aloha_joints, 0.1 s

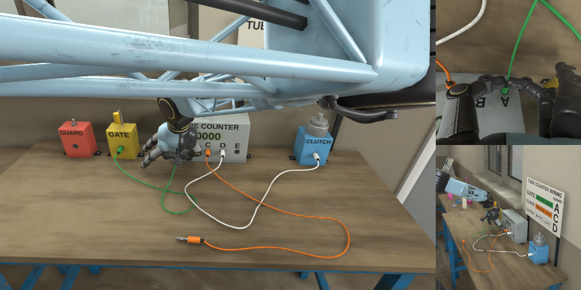R joints 27 96 62 103 -118 42 -46, 687 308 843, 23 36 -90, -72 68 9, 0, tips 0 -16 157, 30 101 174, 0 6 158, -30 103 173. Torso joints 736. Base. Camera 237 -231 1342, 65 53 -54, 65 -76 4
[0.473, 1.684, 1.082, 1.798, -2.058, 0.732, -0.806, 0.00, 0.000, -0.016, 0.157, 0.030, 0.101, 0.174, 0.000, 0.006, 0.158, -0.030, 0.103, 0.173, 0.736, 0.000, 0.000, 0.000]

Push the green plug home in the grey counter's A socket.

[0.464, 1.680, 1.084, 1.784, -2.043, 0.723, -0.828, 0.00, 0.000, 0.000, 0.147, 0.030, 0.101, 0.173, 0.000, -0.018, 0.142, -0.030, 0.108, 0.170, 0.737, 0.000, 0.000, 0.000]
